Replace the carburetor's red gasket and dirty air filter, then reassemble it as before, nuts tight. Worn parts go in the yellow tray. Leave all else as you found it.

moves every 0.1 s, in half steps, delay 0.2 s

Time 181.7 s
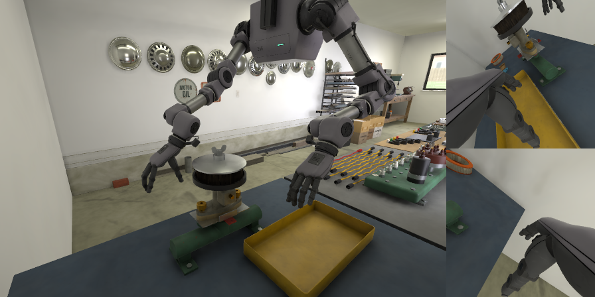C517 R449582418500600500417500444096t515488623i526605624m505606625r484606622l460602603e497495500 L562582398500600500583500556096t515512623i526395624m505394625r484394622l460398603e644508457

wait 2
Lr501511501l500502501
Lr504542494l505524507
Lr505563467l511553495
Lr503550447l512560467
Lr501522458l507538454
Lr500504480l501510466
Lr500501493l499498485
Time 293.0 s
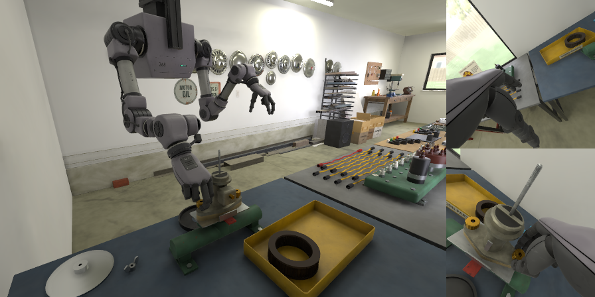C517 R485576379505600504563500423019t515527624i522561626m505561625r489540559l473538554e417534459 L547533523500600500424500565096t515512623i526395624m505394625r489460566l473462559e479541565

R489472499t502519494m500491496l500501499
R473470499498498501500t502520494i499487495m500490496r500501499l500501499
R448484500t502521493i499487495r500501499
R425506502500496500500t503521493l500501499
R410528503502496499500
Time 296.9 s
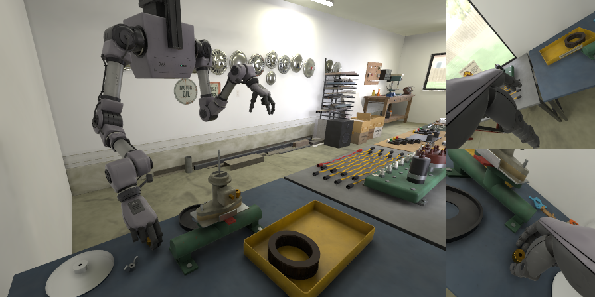C517 R445610384504600504569500428037t515521624i523572626m505572625r489540566l473538559e384537463 L547533523500600500424500565096t515512623i526395624m505394625r489460566l473462559e479541565

R498464501
R502454506500498500500
R507442515
R511428528498496501500
R516418539498496501500
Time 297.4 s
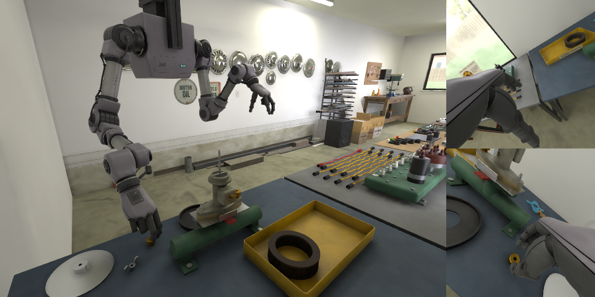C517 R446602385504600504570500428037t515521624i523572626m505572625r489540566l473538559e380536463 L547533523500600500424500565096t515512623i526395624m505394625r489460566l473462559e479541565

R518416545500496503500
R519412547500496503500
R519412547
R518414548500496500500
R519414547498496501500
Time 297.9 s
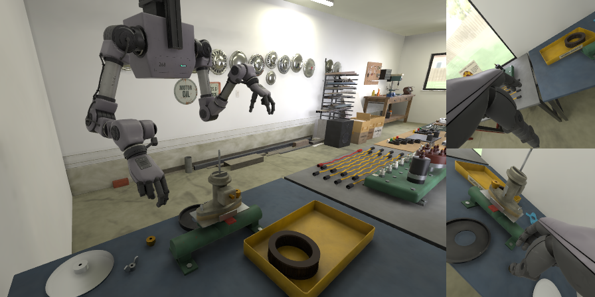C517 R450579395502600502572500431037t515521624i523572626m505572625r489540566l473538559e374536468 L547533523500600500424500565096t515512623i526395624m505394625r489460566l473462559e479541565

R519412547500496503500
R519414547
R519412550500496500500
R518414548498496501500
R518416545500496503500
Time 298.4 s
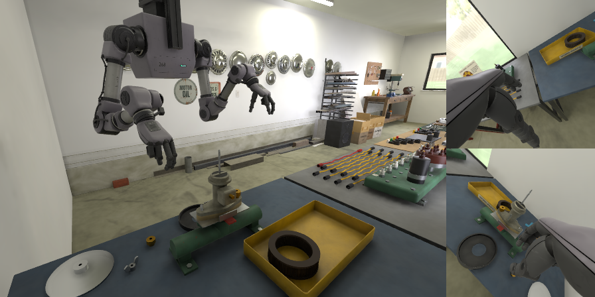C517 R454556408502600501574500432037t515521624i523572626m505572625r489540566l473538559e379538473 L547533523500600500424500565096t515512623i526395624m505394625r489460566l473462559e479541565

R518422542500496503500
R516434537
R512452526
R507472515
hold
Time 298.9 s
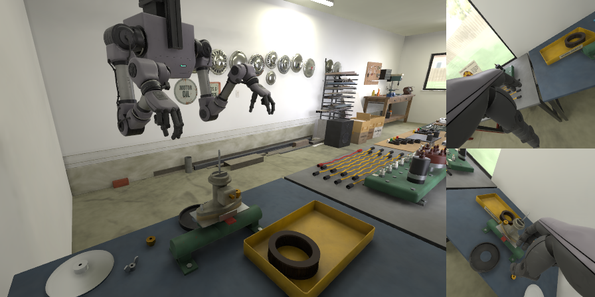C517 R458536419501600500575499434037t515521624i523572626m505572625r489540566l473538559e400541480 L547533523500600500424500565096t515512623i526395624m505394625r489460566l473462559e479541565

R501498502
hold
hold
B500500497
B500501490
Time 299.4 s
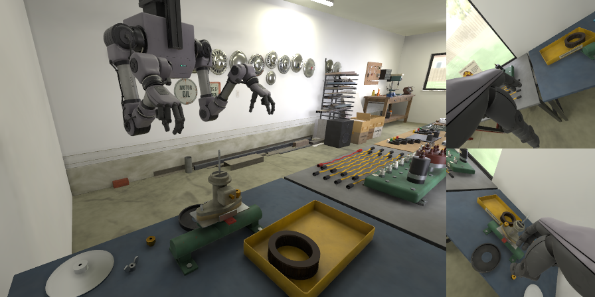C517 R459534420500600500576500434037t515521624i523572626m505572625r489540566l473538559e406541482 L547533523500600500424500565096t515512623i526395624m505394625r489460566l473462559e479541565

B500503480
B500505470
B500507459
B500508450
B500509442
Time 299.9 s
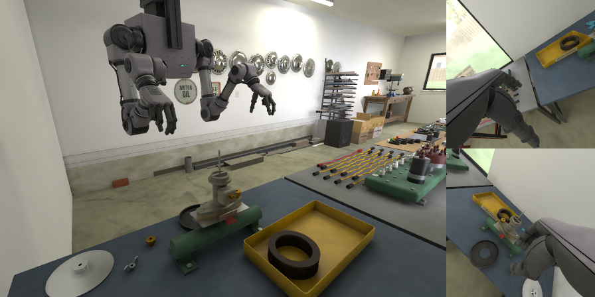C517 R452534419500600500571500429037t515521624i523572626m505572625r489540566l473538559e404541483 L547533515500600500429500570096t515512623i526395624m505394625r489460566l473462559e481541563

B501510434
B501511429
B501512425
B501512420
B501513418
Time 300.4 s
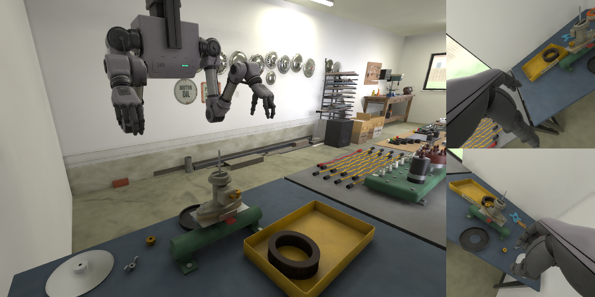C517 R427534420500600500553500415037t515521624i523572626m505572625r489540566l473538559e395541493 L542533491500600500447500585096t515512623i526395624m505394625r489460566l473462559e489541554

B501513419
B501512421
B501512423
B501511426
B500511431
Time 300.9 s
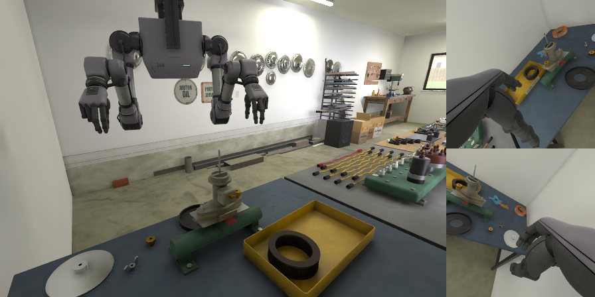C517 R397534429500600500525500403037t515521624i523572626m505572625r489540566l473538559e388541508 L528533463500600500475500597096t515512623i526395624m505394625r489460566l473462559e495541538

B500510437
B500509445
B501507455
B501505463
B500504474
